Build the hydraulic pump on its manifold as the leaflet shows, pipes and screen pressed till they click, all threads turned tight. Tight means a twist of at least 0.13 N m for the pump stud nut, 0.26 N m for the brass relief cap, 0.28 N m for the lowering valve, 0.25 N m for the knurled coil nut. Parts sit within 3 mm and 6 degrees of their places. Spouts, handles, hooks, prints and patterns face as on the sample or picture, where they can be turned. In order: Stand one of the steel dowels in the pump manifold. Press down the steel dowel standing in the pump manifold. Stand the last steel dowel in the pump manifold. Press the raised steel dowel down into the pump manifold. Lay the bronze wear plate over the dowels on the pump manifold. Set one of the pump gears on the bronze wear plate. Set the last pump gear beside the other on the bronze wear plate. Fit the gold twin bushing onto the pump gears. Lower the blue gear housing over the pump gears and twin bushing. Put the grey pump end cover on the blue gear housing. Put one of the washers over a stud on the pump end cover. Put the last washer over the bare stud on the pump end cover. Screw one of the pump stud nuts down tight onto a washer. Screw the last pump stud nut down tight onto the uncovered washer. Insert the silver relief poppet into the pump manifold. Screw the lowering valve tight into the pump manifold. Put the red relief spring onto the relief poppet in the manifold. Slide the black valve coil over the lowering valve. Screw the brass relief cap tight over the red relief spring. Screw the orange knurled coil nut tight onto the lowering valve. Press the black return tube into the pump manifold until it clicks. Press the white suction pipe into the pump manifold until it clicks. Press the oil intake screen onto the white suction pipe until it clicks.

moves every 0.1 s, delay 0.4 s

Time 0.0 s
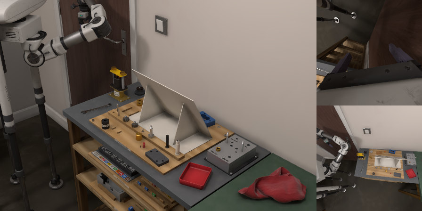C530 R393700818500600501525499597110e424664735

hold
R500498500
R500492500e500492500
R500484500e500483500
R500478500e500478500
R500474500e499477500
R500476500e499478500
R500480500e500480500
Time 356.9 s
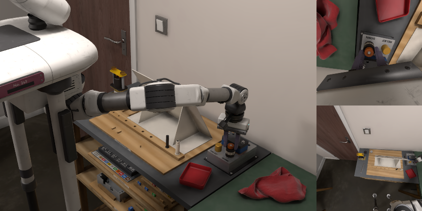C530 R567728566500600500405500531031e497645514

R501500500500471499469
R500500500500485500500
R500500500500495500500
hold
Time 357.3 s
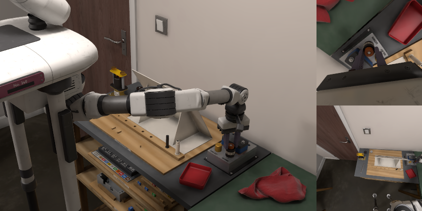C530 R567728566500600501411500455031e497649512

hold
R500500500500500500500
hold
hold
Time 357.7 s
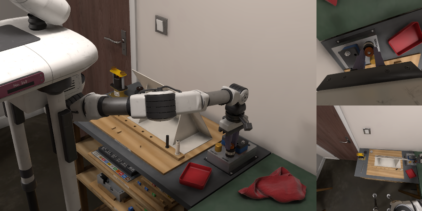C530 R567728566500600500421500438023e497650512

hold
R500500500500511500500
R500500500500523500500
R500500500500527500500
R500500500500527500500
R500500500500527500500
R500500500499526500500
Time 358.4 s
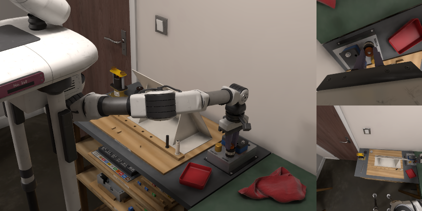C530 R567728566500600500412500452023e497649512

R500500500499520500500
R500500500500491500500
hold
hold
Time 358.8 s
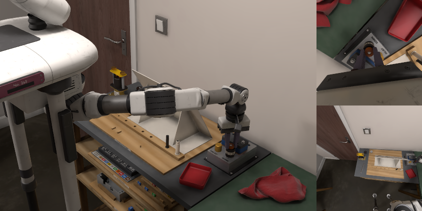C530 R567728566500600500401500489023e497647514

hold
hold
R500500500500508500500
R500500500500516500500
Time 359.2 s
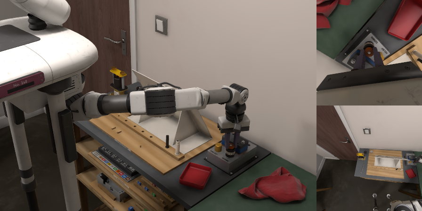C530 R567728566500600500402500483023e497647513

R500500500500514500500
hold
hold
R500500500500503500510
R500500500500503500509
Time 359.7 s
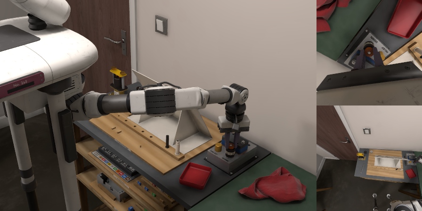C530 R567728566500600500400500495023e497647514

hold
hold
hold
hold
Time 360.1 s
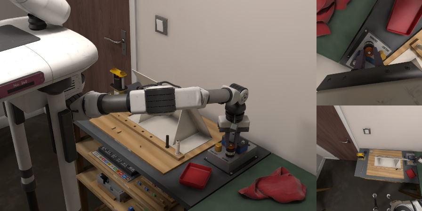C530 R567728566500600500400500497023e497647514

R500491500
R498482500500499500493
R489473503500495500500
R477470508500490500500e490491486
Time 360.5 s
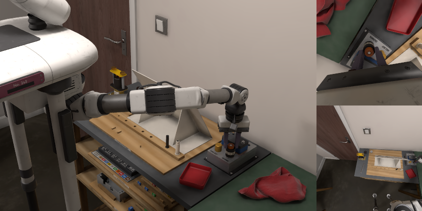C530 R567728566500600500400500499032e497647514

R465470511500486500500e489501477
R456475511500484500500e487505473
R450480509500484500500e485501474
R447485507500484501500e484499476
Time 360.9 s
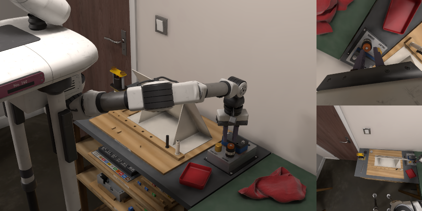C530 R562718568500600501400501491025e494642511

R446490506500484501500e487507477
R445495506500484501500e488508479
R447503511500484501500e492504487
R450511518500484501500e498503496
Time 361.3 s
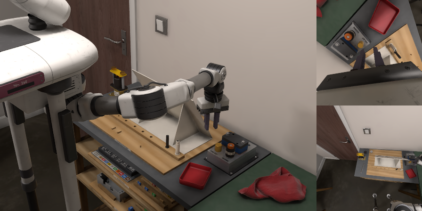C530 R542708572501600501405501468025e487642500

R457521526500484501500e508507506
R465528531500484500500e516510515
R475532530500485500500e520514520
R483532525500488501500
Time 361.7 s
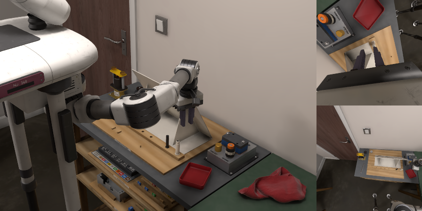C530 R519709578501600501416501446025e483644494

R491526516500493501500
R496517507501497500500
R499508502
R500503500500500500500
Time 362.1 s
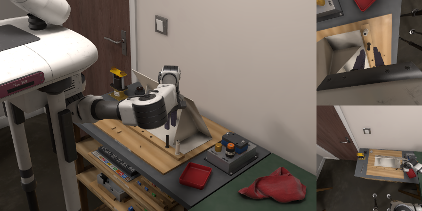C530 R507722590501600501430501429025e491650502

hold
hold
hold
hold
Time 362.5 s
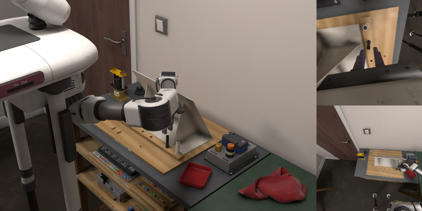C530 R506727592500600501432501427025e493652503

hold
R500507501500501500500
R501515502
R501521502500501500500
R500524501
R500519500
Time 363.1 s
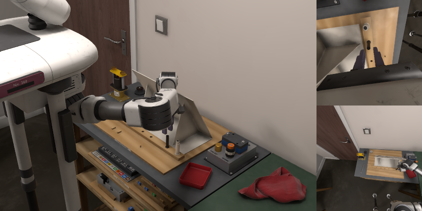C530 R506728592500600501431501428025e493653504

R500512500
R500506500
hold
R500500500
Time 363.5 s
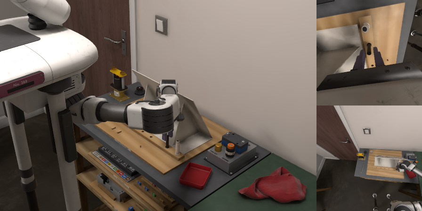C530 R506737593500600501430501428025e495657505

R500500500500500500475
hold
hold
hold
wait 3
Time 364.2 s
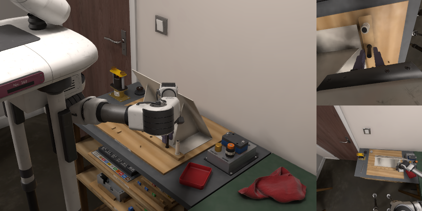C530 R506739593500600501430501428025e495658505

hold
R500494500
R500486500
R501474498
R502464495
R505456490
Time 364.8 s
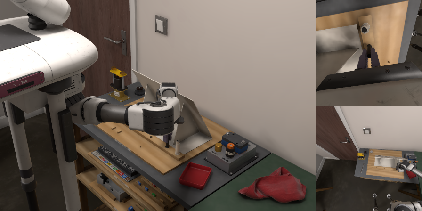C530 R506739593500600501430501428011e495657505

R508453486500499501500
R511453483e485484486
R515454482500499500500e485486487
R522458483500499500500e488487491
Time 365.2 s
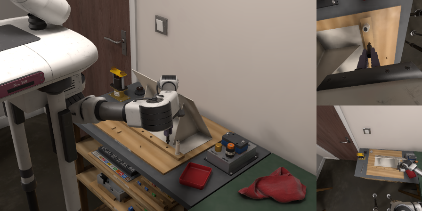C530 R507726591501600501430501428011e491649502

R528463485e493490497
R534475491499499500500
R539489499
R544503508500499500500
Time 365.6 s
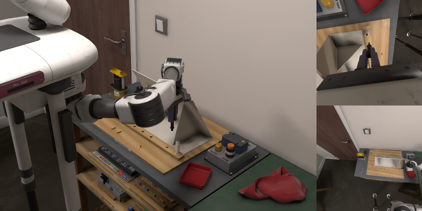C530 R513705584500600501431501427011e485643496

R547512514
R546518517500499499500
R544522519
R544523519
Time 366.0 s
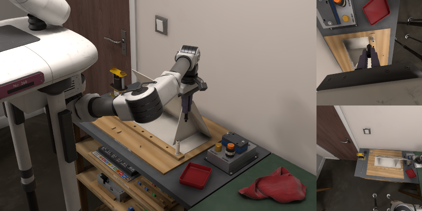C530 R528696581499600501432500426011e488643502

R545523520500499499500
R545521519
R546519518500499499500
R546519515
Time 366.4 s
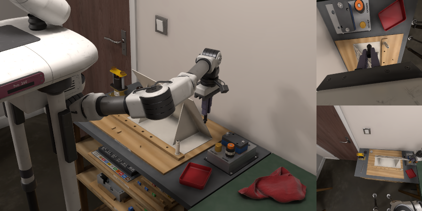C530 R548704588499600501433500426011e498649515

R543521512500499498500
R532526508
R520530504
R509526502
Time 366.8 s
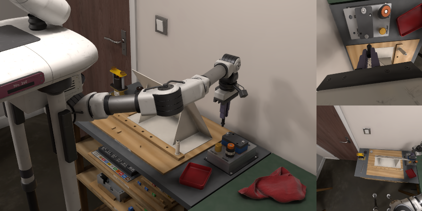C530 R568713595498600500434499425011e505656534

R503518501
R501509500500499500500
hold
hold
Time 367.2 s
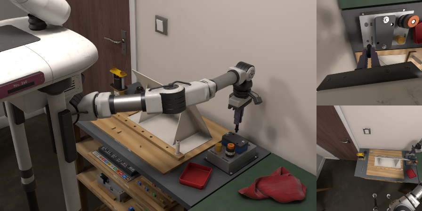C530 R580724598500600500435500424011e507664544

hold
hold
hold
hold
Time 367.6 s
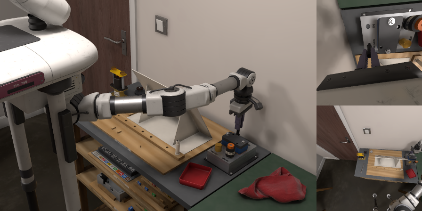C530 R580727598500600500436500424011e507665544

R500501500
R500503500
R500505500
R500505500
R500505500
R500506500
R500506500
R500505500
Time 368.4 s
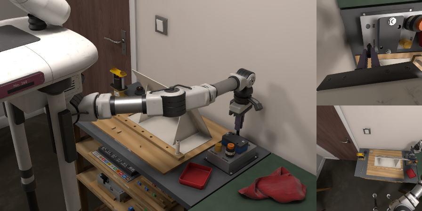C530 R580729598500600500436500424011e508666544

R500505500
R500505500
R500506500
R500508500
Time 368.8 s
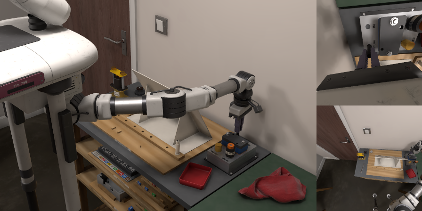C530 R580731598500600500436500424011e508667544

R500510500
R500512500
R500515500
R500517500
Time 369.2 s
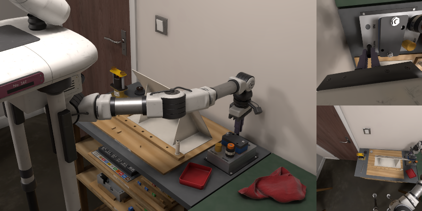C530 R580732598500600500436500424011e508668544

R500519500
R500521501
R500522501
hold
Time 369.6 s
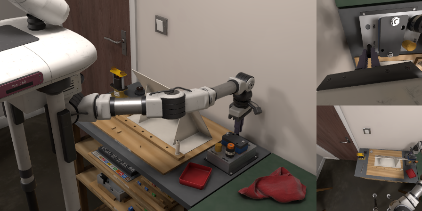C530 R580733598500600500436500424011e508668544

hold
R502504501
hold
hold
hold
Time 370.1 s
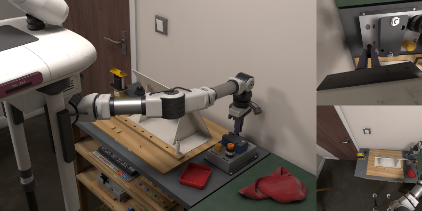C530 R580733598500600500436500424011e508668544

R501501500500500500500
hold
hold
hold
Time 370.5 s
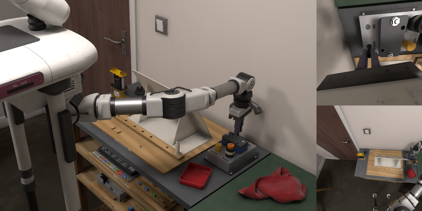C530 R580733598500600500436500424011e508668545

hold
R500500500
hold
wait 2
R500500500500500500510
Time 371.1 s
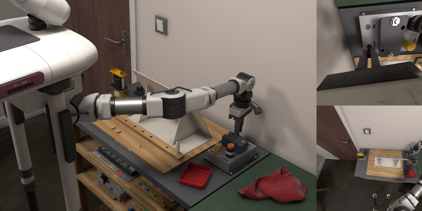C530 R580733598499600500436500423011e508668544

R500500500500500500507
hold
R500501500
hold
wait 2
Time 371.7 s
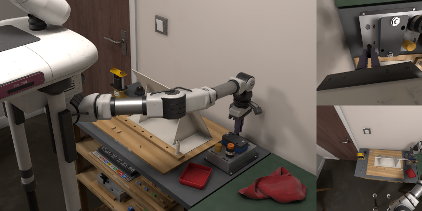C530 R580732598500600500436500423020e508667544

hold
hold
R500502500
R500501500
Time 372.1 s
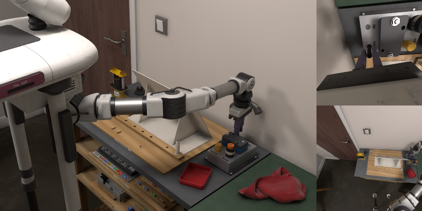C530 R580733598500600500436500423018e508668544

R500484500
R498466500500501500512
R489462497
R478470493
R466479486500501500500
R456483482
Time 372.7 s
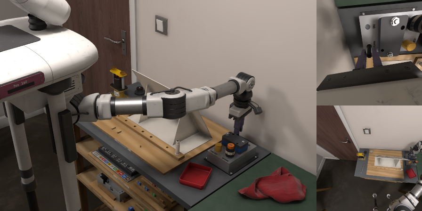C530 R580728598500600500435500424018e507664544

R452485477500501500500
R453487475500501501500
R453488474500501501500
R453488474500501501500
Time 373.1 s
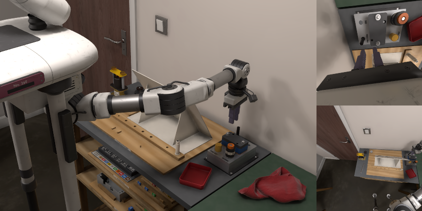C530 R569716594500600500434500425030e504655527

R452488476500502501500
R452488480
R452493489e480493474
R454499498500501501500
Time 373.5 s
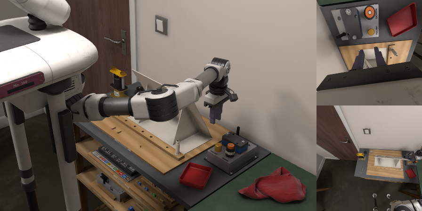C530 R548710584501600500433501425030e494648507

R463513506
R473527510500501501500
R483537509
R491540506500501501500
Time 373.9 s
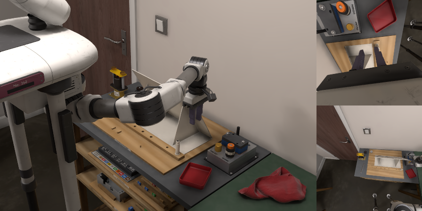C530 R528705577501600501432501427030e485644496

R496532503
R499520501
R500509500
hold
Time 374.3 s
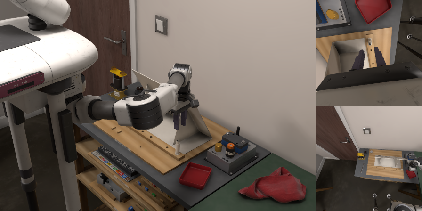C530 R517718581501600500431501428030e487649496

hold
hold
hold
hold
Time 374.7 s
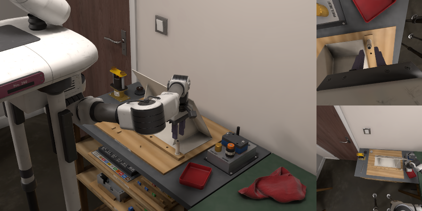C530 R517726581500600500431500428030e488651496

hold
R500505500
R500511500
R500517500
R500521500
R500522500
R500520500
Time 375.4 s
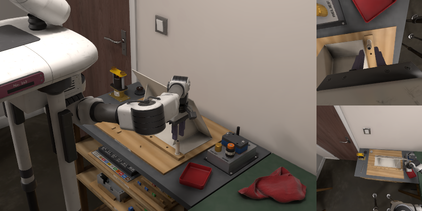C530 R517728581500600500431500428030e488652496

R500514501
R500509500
R500504500
R500501500
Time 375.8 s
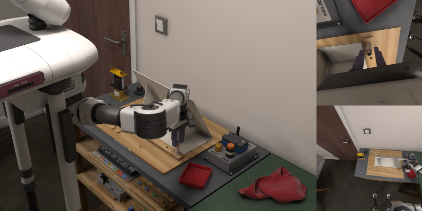C530 R517737581500600500431500428030e490656497

R500500500500500500470
hold
hold
hold
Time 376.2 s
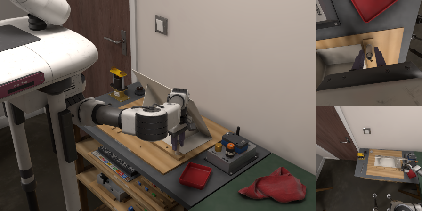C530 R517739581500600500431500428030e490658497

hold
hold
hold
hold
R500493500
